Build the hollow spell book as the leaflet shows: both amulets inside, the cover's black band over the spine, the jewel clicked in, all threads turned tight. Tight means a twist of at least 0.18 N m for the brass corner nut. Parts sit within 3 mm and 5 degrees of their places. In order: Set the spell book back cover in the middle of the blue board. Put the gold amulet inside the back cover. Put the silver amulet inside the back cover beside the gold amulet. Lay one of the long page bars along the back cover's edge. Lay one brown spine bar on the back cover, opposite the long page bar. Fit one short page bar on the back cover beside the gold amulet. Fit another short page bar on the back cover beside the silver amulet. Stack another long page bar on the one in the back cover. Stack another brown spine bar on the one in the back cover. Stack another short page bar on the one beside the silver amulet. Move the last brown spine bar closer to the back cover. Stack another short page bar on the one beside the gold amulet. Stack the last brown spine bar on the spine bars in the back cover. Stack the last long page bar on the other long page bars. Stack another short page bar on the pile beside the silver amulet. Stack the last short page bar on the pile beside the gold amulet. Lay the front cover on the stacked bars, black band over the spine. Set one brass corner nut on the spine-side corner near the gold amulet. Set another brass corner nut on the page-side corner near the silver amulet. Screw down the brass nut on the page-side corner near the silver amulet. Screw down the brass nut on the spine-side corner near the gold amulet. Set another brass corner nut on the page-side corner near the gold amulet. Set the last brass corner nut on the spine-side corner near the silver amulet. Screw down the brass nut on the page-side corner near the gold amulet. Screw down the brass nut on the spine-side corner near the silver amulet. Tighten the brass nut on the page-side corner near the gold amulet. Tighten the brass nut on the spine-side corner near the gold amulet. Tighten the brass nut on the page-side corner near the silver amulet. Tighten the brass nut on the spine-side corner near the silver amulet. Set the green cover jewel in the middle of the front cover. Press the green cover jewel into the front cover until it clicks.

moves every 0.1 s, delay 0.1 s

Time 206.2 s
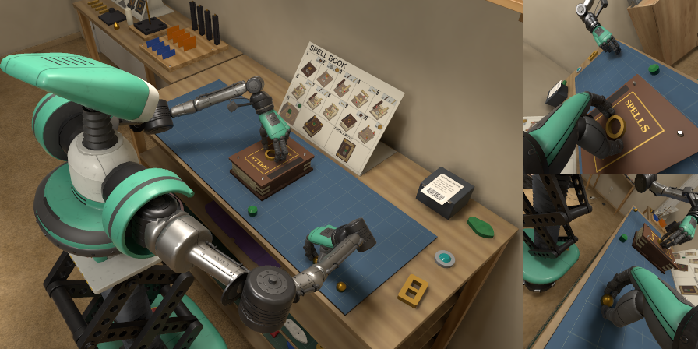C545 R542766433501600500436500577019t515528624i524563625m506562625r490543556l478541551e505694359 L512748524501600500440501580051t514487624i523421625m507420626r490457558l478459553e420724538

R500499500 L499499500t500496500i500503500m500504499r500502506l501502505
R500493500 L499492500t500494500i500505500m500506499l501501504
R500484500 L498485501500499499500
R500470500t501508498m500498499 L488478507500492499500t500496500i500504500m500505500
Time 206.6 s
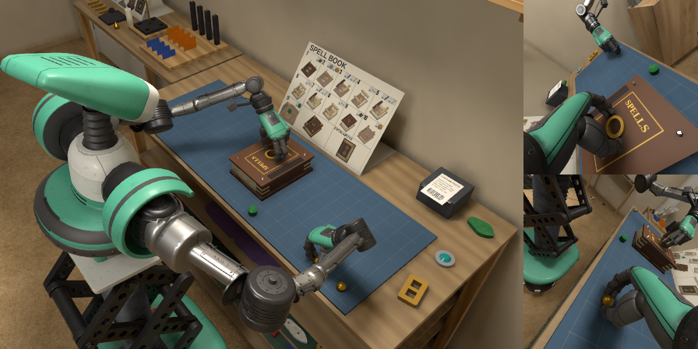C545 R543765433501600500436500577019t515528624i524563625m506562625r490543556l478541551e505694359 L512747524501600500440501580046t515484624i523423625m506423625r490460565l479461559e420724538

R498458502 L474477516499484500500t500496500i500504500m500504500
R493453510 L460485525499476500500t500499500i500501500m500500501
R487456520t501509498m500497499 L451495531500470500500t501494499i500503500m500502500r500499499l500500499
R480472534t501510498i499495499m500496499l500501500 L448500533500468501500t501500500i501500500m500501500r500499500l501500500
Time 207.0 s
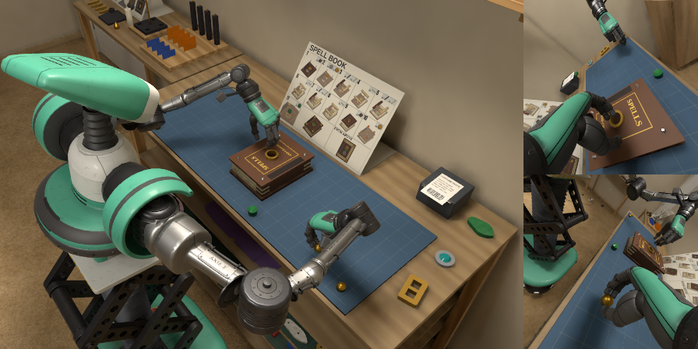C545 R542749435501600501436500577019t515529624i524563625m506562625r490543556l478541551e504692357 L502739531502600500424502565037t515479624i523427625m506427625r490460566l479461560e409727545

R474488545t501511497i499494498 L449500532499468501500t500496499i500502500m500503499l500500499
R471498550 L449500532499467500500t500502500i500499500m500500501r500500501l501500500
R471500551e516500525 L449500533500467500500t499501500i500501500m500500501
R470500551e517498530 L448500532500468501500
